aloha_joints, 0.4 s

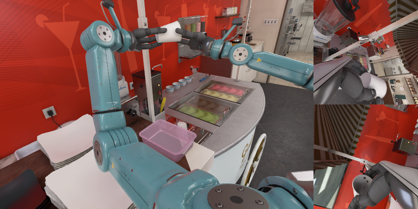R joints 90 -6 -70 55 -85 4 -84, 571 226 453, -12 91 40, 96 21 -18, 51, tips 15 12 124, 21 78 125, 4 77 125. L joints 69 36 -1 84 79 -84 97, 562 276 449, 23 -97 10, -85 -15 51, 40, tips 15 -17 124, 21 -72 125, 4 -72 125. Torso joints 488. Camera -50 311 521, 88 0 -48, -4 -100 -7
[1.197, 0.622, -0.020, 1.460, 1.387, -1.468, 1.693, 0.42, 0.015, -0.017, 0.124, 0.021, -0.072, 0.125, 0.004, -0.072, 0.125, 1.578, -0.099, -1.226, 0.968, -1.487, 0.061, -1.462, 0.53, 0.015, 0.012, 0.124, 0.021, 0.078, 0.125, 0.004, 0.077, 0.125, 0.488]

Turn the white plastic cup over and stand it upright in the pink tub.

[1.197, 0.622, -0.020, 1.459, 1.388, -1.468, 1.692, 0.46, 0.015, -0.015, 0.124, 0.021, -0.073, 0.125, 0.004, -0.075, 0.125, 1.578, -0.098, -1.227, 0.969, -1.487, 0.061, -1.461, 0.37, 0.016, 0.018, 0.124, 0.021, 0.074, 0.125, 0.004, 0.075, 0.124, 0.488]
